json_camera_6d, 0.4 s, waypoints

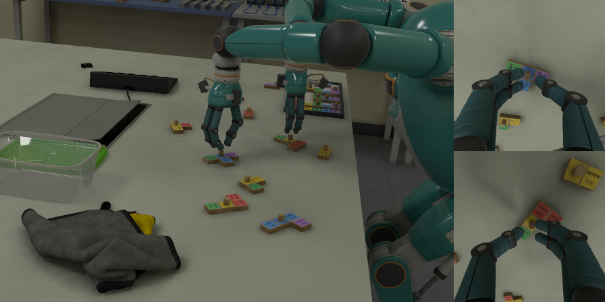R 165 -66 1569, -6 93 36, 8 37 -93, 16, tips 0 -17 146, 12 16 147, -12 16 147. L -10 -23 1428, -6 93 35, 72 -20 67, 16, tips 0 17 146, 12 -16 147, -12 -16 147. Base. Camera 539, 7 -93 -36
{"right": {"position": [0.165, -0.066, 1.569], "rotation": [0.995, 0.026, 0.096, 0.080, 0.367, -0.927], "gripper": 0.016, "thumb": [0.000, -0.017, 0.146], "index": [0.012, 0.016, 0.147], "middle": [-0.012, 0.016, 0.147]}, "left": {"position": [-0.010, -0.023, 1.428], "rotation": [-0.695, -0.296, 0.656, 0.717, -0.204, 0.667], "gripper": 0.016, "thumb": [0.000, 0.017, 0.146], "index": [0.012, -0.016, 0.147], "middle": [-0.012, -0.016, 0.147]}, "base": [0.000, 0.000, 0.000]}

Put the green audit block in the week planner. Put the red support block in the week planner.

{"right": {"position": [0.165, -0.064, 1.569], "rotation": [0.995, 0.027, 0.095, 0.079, 0.366, -0.927], "gripper": 0.017, "thumb": [0.000, -0.017, 0.146], "index": [0.012, 0.017, 0.146], "middle": [-0.012, 0.016, 0.147]}, "left": {"position": [-0.009, -0.021, 1.428], "rotation": [-0.700, -0.295, 0.650, 0.711, -0.207, 0.672], "gripper": 0.017, "thumb": [0.000, 0.017, 0.146], "index": [0.012, -0.017, 0.147], "middle": [-0.012, -0.017, 0.147]}, "base": [0.000, 0.000, 0.000]}
